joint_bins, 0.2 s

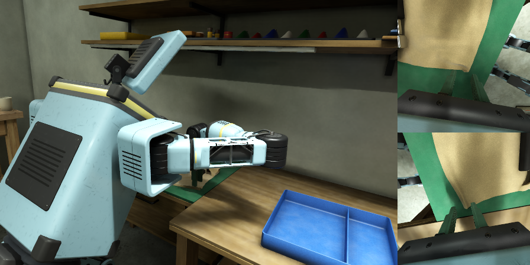R joints 126 52 -96 136 86 -86 -9, 378 -191 42, 6 0 -100, 100 8 6, 34. L joints 118 21 -88 126 84 -94 19, 357 40 40, 5 1 -100, -100 -6 -6, 34. Torso joints 326. Base. Camera -428 -712 513, 81 53 -27, 56 -83 5

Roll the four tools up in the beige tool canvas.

128 128 128 128 127 128 128 78 128 128 128 128 127 128 128 79 128 128 128 128
